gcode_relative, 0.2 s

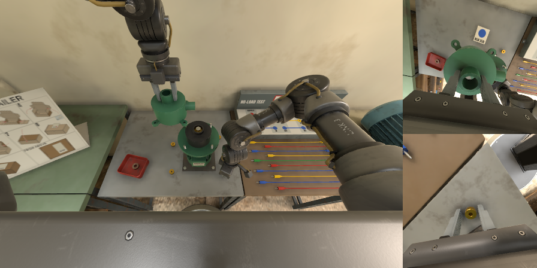R 352 -123 16, 0 0 -100, -87 48 0, 36. L 497 118 360, 0 0 -100, 0 -100 0, 44. Base. Head 0 55. Camera 124 1 667, 57 0 -82, 0 -100 0

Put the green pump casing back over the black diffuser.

T2 G91 G1 X-21.9 Y-42.9 Z-1.0 A0.0 B0.0 C0.0 S33.8
